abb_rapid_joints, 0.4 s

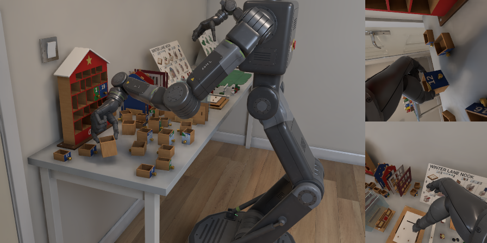R joints 3 61 34 99 90 -89 11, 383 -461 337, 0 50 -86, 100 0 0, 96, tips 15 -12 123, 21 106 124, 4 106 125, -13 107 122, -28 104 102. L joints 36 28 -39 76 -8 -107 37, 464 404 83, -51 50 -70, -77 -62 12, 29, tips 15 -16 124, 14 -76 125, 7 -43 68, -10 -40 60, -21 -39 54. Torso joints 376. Base. Camera -179 1388 587, 32 -88 -35, -94 -35 3
T_ROB_R: MoveAbsJ [2.9,60.7,33.6,99.3,89.8,-89.2,10.8], vmax, fine, tool0;
T_ROB_R: g_MoveTo 96.0;
T_ROB_R: Set_thumb [14.9,-12.0,123.1];
T_ROB_R: Set_index [21.1,105.7,124.2];
T_ROB_R: Set_middle [3.9,106.3,125.3];
T_ROB_R: Set_ring [-12.5,106.7,121.6];
T_ROB_R: Set_little [-28.2,104.4,102.2];
T_ROB_L: MoveAbsJ [35.7,28.4,-38.6,76.2,-7.7,-106.9,36.9], vmax, fine, tool0;
T_ROB_L: g_MoveTo 29.3;
T_ROB_L: Set_thumb [15.1,-15.5,124.3];
T_ROB_L: Set_index [14.2,-76.2,125.0];
T_ROB_L: Set_middle [6.6,-43.4,67.8];
T_ROB_L: Set_ring [-9.7,-40.2,60.3];
T_ROB_L: Set_little [-20.7,-39.0,54.4];
Set_torso [375.8];
Set_base [0.0,0.0,0.0];

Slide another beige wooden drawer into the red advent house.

T_ROB_R: MoveAbsJ [3.0,60.8,33.6,99.3,89.8,-89.2,10.8], vmax, fine, tool0;
T_ROB_L: MoveAbsJ [29.1,42.3,-38.1,98.3,10.2,-88.7,15.2], vmax, fine, tool0;
T_ROB_L: g_MoveTo 14.5;
T_ROB_L: Set_thumb [17.1,-42.4,118.2];
T_ROB_L: Set_index [17.9,-49.6,118.1];
T_ROB_L: Set_middle [6.6,-43.4,64.8];
T_ROB_L: Set_ring [-9.7,-41.2,57.3];
T_ROB_L: Set_little [-20.7,-40.0,52.4];
Set_base [-0.2,0.2,0.0];
